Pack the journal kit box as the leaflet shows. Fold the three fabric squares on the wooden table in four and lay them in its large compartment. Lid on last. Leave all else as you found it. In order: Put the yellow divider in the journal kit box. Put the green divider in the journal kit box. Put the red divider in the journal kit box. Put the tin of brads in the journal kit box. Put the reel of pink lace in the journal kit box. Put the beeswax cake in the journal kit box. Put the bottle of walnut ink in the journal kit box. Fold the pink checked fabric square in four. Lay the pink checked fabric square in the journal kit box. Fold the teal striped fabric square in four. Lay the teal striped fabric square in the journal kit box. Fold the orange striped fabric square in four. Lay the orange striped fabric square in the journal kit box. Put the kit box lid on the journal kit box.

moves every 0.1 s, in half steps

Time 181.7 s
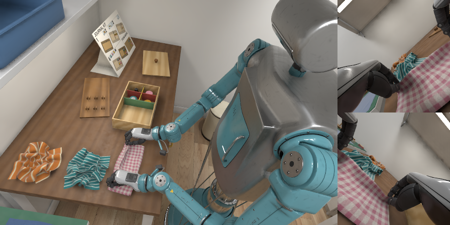C544 R480706403451587506414450511000t515542622i522554625m504553624e574659449 L472706352450586507586550489000t516456622i521443625m504448624e567660295

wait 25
Rt503520491
Rt503516493i498488495m501497498 Lt501485493i499514494m500502498
Rt501503498i499498498m501504500 Lt500499499i500504498m500496501
Rt500490501i499508500m500510501 Lt499511502i500495500m500489502
Rt500487502i499510500m500510501 Lt499515502i500492500m500489502
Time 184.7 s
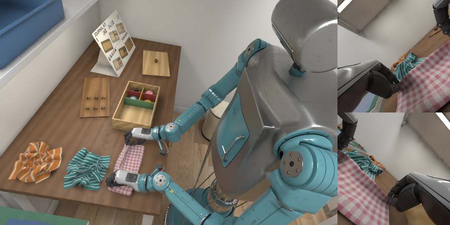C544 R480706403451587506414450512000t515541622i521556624m504557624e574659449 L472706352450586507586550489000t516458622i521443625m504444624e567660295

Rt500486502i500510501m500508501 Lt499515502i500491501m500491501
Rt500493502i500505501 Lt500507501i500496500m500497500
Rt500498501i500501501m500501501
hold
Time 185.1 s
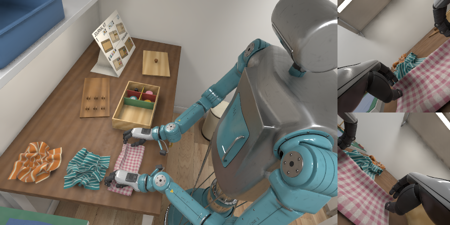C544 R480706403451587506414450512021t515529625i521565626m504565626e574659449 L472706352450586507586550489020t515471624i521436625m504436625e567660295

hold
hold
R500496500 L500494500
R500488500 L500488500
R500476500 L500476500
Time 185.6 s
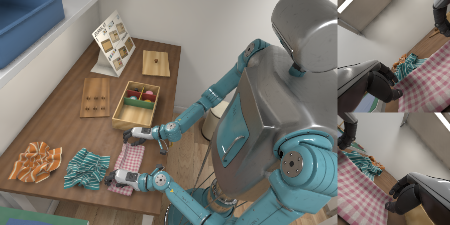C544 R480704403451587506414450511021t515529625i521565626m504564626e574658450 L472704352450587507586550489020t515471625i521436625m504436625e567660295

R500466500t500499500i500501500m500502500 L500464500t500502500i500497500m500497500
R500458500500498500500t500493500i500507500m500507500e492492517 L501458499t500504500i500496500m500496500
R500458497501494499500t500491500i500509500m500509500 L501456499499502499500
R501468493504484496500i500507500 L501464496498502496500t500502500
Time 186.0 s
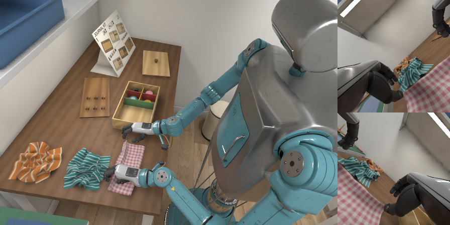C544 R480696403451587505413451508034t515522625i521572626m504572626e573657453 L472695352451587507586550488027t515474625i521432625m504432625e566659292

R501480490507476493500 L502474491498502490500
R501490487507472493500 L502482491498502490500
R501494487507470493500 L501484490498502490500
R501494487507470490500 L502486491498502490500
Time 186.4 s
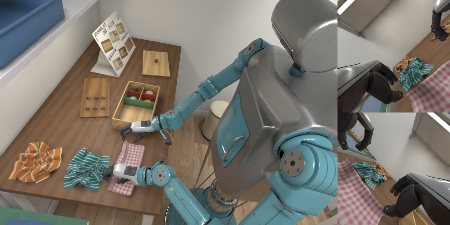C544 R480694400456590500411456487038t515520625i521573626m504574626e570653459 L473691350457590506589543486028t515475625i521432625m504432625e564657288

R499494486507470490500 L504486490497502489500
R499494486505470491500 L504486490498504490500
R501494487505470491500 L504486490498504490500
R501494484508470491500 L504488490498502490500
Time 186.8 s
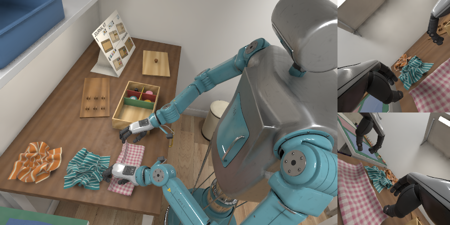C544 R480693397463593495414463466038t515520625i521573626m504574626e564648465 L474689348464593505592536483028t515475625i521432625m504432625e561655284

R501494484508470491500 L502488491498502490500
R499496486507470490500e457458521 L501486490498502490500
R501496487507470490500e456454519 L502486489497502489500
R499494486505470491500 L502486491499502489500
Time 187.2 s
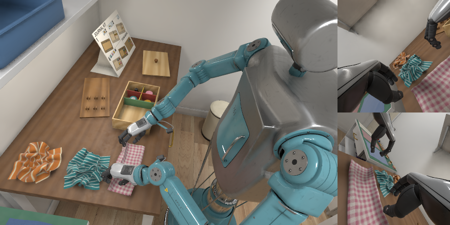C544 R481692393470595493421471445038t515520625i521573626m504574626e555640469 L475686346471596504594529481028t515475625i521432625m504432625e558652282

R499494486505470491500 L504486490499504489500
R501494484507470490500 L504486490498504490500
R501494484507470490500 L502486491498502490500
R501494484507470490500 L502488491497502489500
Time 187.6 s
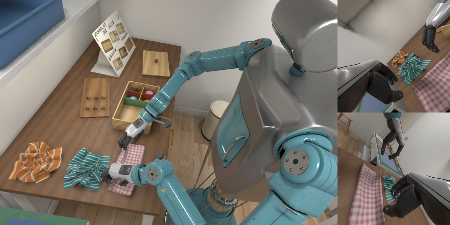C544 R481691390478597492434479428038t515520625i521573626m504574626e546630470 L476683343479598504595521479028t515475625i521432625m504432625e555650279

R501494484507470490500 L504486490497502489500e482482487
R501494484507470490500 L504486490498502490500
R501496484507472490500 L504486490498504490500
R501496484507472490500 L504486490498504490500
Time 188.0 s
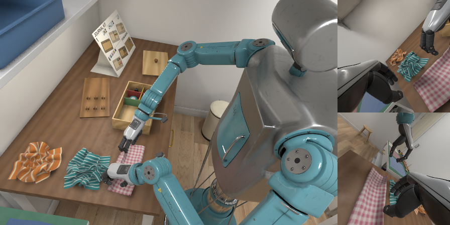C544 R482690387486599493450487414038t515520625i521573626m504574626e536618467 L477680341486599502596514476028t515475625i521432625m504432625e552646277

R501494484508470491500 L502486491498502490500
R499494486508470491500 L502488491498502490500
R501494484507472490500 L502488491498502490500
R502494483505472491500 L502486491498502490500
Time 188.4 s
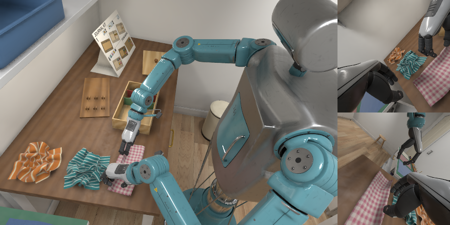C544 R482689384494600497469495405038t515520625i521573626m504574626e529610461 L478678339493600501597507475028t515475625i521432625m504432625e549644276

R503496484505472491500 L502486491498502490500
R501496487507476493500 L502490491498502490500
R501496490505480494500 L501492493498502493500
R501498493501486496500 L501494496
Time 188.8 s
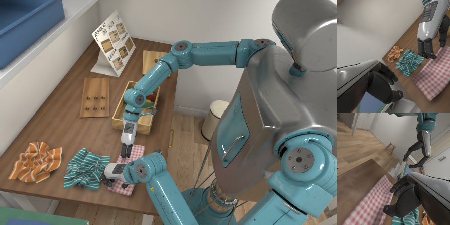C544 R482688382499600500485499401038t515520625i521573626m504574626e528612455 L478675338499600500596501473028t515475625i521432625m504432625e547642275

R501498496500492497500 L501496499500500497500
hold
L500500500
hold
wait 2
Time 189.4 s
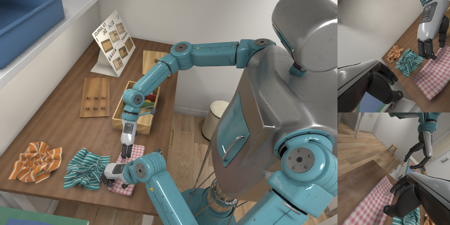C544 R482688381500600500487499401038t515520625i521573626m504574626e528613454 L479675337500600500596500474028t515475625i521432625m504432625e547642275

R499504499
R498510496e497498492
R500518492503500500500e496502486
R499524489e498510482
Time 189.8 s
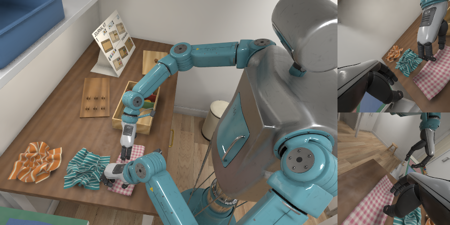C544 R482690380500600501487501401038t515520625i521573626m504574626e527613452 L479675337500600500596500474028t515475625i521432625m504432625e547642275

R499534486503502500500
R499540483
R499544483
R498544487501500501500
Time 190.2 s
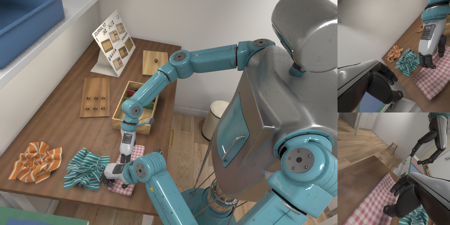C544 R482699377500600502486502401038t515520625i521573626m504574626e528619446 L479675337500600500596500474028t515475625i521432625m504432625e547642275

R500540494
R500532500
R499522501
R499512499
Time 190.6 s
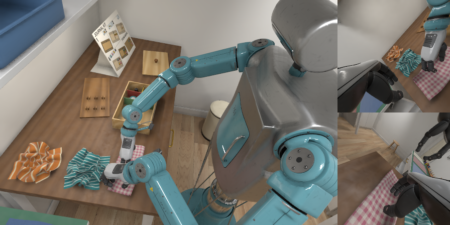C544 R482705376500600502486502401038t515520625i521573626m504574626e529623442 L479675337500600500596500474028t515475625i521432625m504432625e547642275

R501506499
hold
hold
R499500501
hold
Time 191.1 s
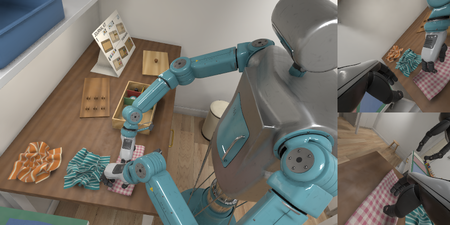C544 R482705376499600502486502401038t515520625i521573626m504574626e529624441 L479675337500600500596500474028t515475625i521432625m504432625e547642275

hold
R500502500
R500504500
R500508500
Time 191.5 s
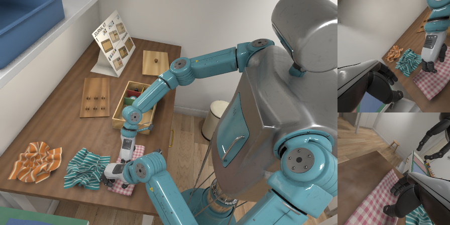C544 R482706376500600502486502401038t515520625i521573626m504574626e529624441 L479675337500600500596500474028t515475625i521432625m504432625e547642275

R500510500
R500512500500500497500
R500510500
R501508499
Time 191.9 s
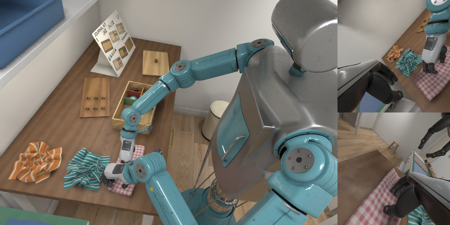C544 R482708376501600502486502401038t515520625i521573626m504574626e530626439 L479675337500600500596500474028t515475625i521432625m504432625e547642275

R500506500
R500504500
hold
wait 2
R500504500
